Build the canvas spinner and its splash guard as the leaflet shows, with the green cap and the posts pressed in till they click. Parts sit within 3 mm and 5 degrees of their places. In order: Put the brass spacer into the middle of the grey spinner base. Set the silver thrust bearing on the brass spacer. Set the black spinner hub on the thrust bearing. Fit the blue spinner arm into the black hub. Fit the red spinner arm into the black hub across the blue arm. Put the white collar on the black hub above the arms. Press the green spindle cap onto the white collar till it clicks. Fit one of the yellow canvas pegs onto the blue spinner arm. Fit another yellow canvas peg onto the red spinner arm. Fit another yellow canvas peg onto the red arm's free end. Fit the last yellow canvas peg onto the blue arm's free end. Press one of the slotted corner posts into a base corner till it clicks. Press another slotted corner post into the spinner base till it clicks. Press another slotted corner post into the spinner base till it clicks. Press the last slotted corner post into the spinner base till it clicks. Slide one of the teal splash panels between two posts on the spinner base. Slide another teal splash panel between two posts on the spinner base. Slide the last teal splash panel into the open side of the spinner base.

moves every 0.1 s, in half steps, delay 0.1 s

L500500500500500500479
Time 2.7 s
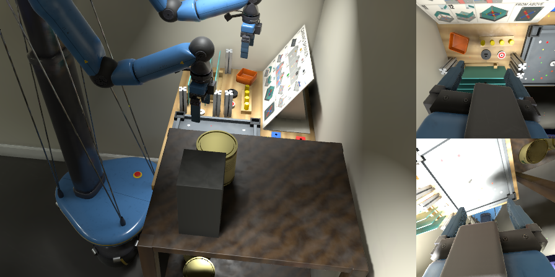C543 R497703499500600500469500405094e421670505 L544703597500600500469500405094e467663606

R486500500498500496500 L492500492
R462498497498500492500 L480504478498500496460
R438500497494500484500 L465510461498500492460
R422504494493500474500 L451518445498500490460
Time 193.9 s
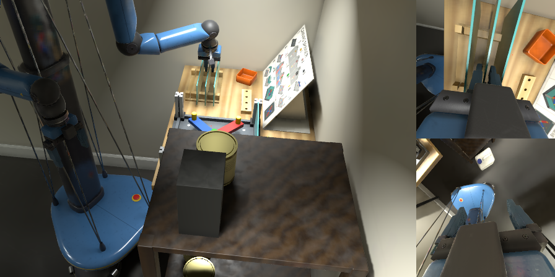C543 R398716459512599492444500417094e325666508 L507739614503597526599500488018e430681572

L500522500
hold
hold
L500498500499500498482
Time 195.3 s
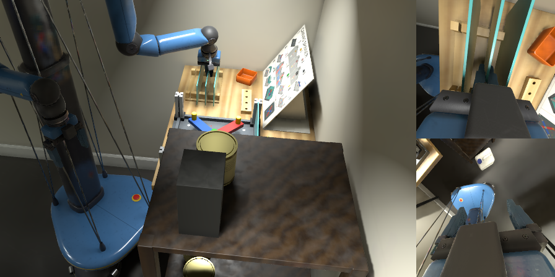C543 R398716459512599492444500417094e325667508 L507742614504597526599500488008e430681571

L499402498500500500500
L500402494501506502500
L501414489501512502500
L505438480500520500500
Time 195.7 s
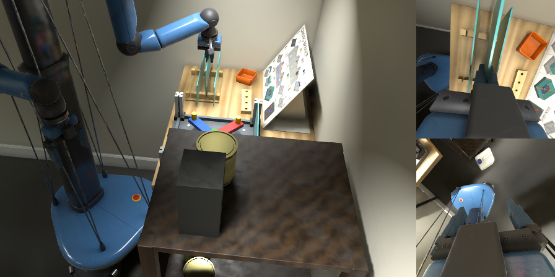C543 R398716459512599492444500417094e325666508 L507722613504597526599500486008e431681572

L507458471500528500500
L506472461500534500500
L507480455500536500500
L508488452500536500500
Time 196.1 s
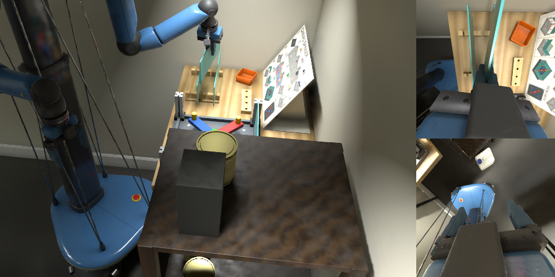C543 R398716459512599492444500417094e325666508 L508712607509597525594500466008e430681571

L508492450500536500500
L508494450500536500500
L508494450498536501500
L508496450498536501500
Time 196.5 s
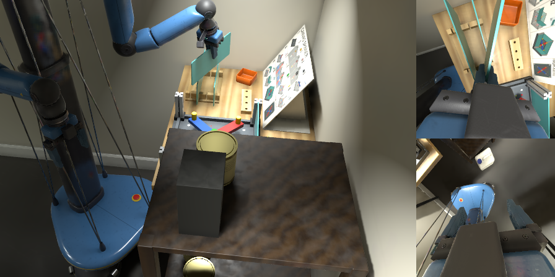C543 R398716459512599492444500417094e325666508 L510710596516596522581500442008e427681570

L507496449500536500500
L507494449500536500500
L507494449500536500500
L508496450500534500500
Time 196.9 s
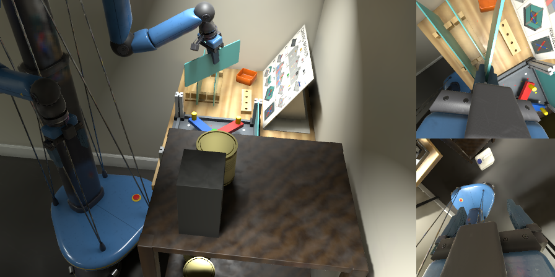C543 R398716459512599492444500417094e325666508 L511709585520597516562500421008e425681570

L508496450498534501500
L507496449498536501500
L507494449499536498500
L505494449499536498500
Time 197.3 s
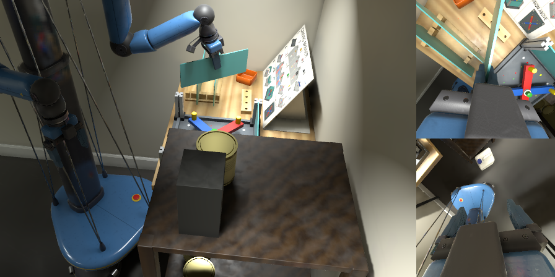C543 R398716459512599492444500417094e325666508 L513708573524597510538500408008e425681570

L505494449500536500500
L505496449500536500500
L507496449500536500500
L508498444498534501500
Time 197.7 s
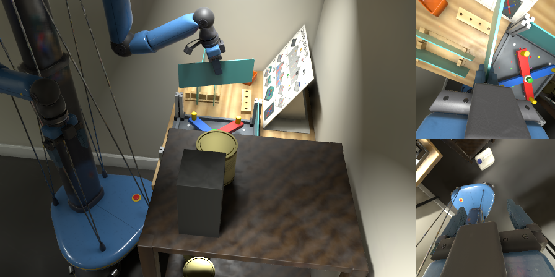C543 R398716459512599492444500417094e325666508 L514707562526596503511500401008e426681570

L507500440498530501500
L504510451500520500500
L502518468
L502512485500502500500
